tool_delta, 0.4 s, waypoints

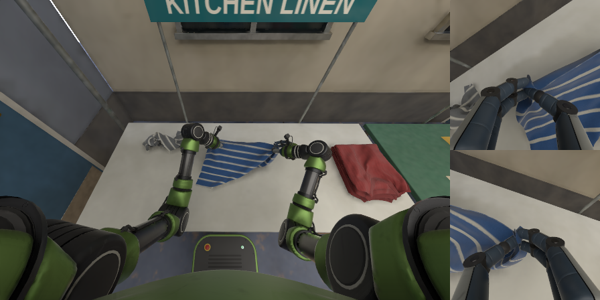R 297 660 497, -11 62 78, 91 -25 32, 0, tips 0 -17 142, 12 -5 144, -12 -4 143. L -50 659 527, 13 75 65, 79 32 -52, 0, tips 0 8 143, 12 -2 145, -12 -2 146. Base. Head 0 55. Camera 1620, 0 82 57, 100 0 0

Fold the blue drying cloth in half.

R521506496498504500500t500523488i500481488m500482489 L512488488504506497500t500473483i500523486m500524486 B500500500 E500499
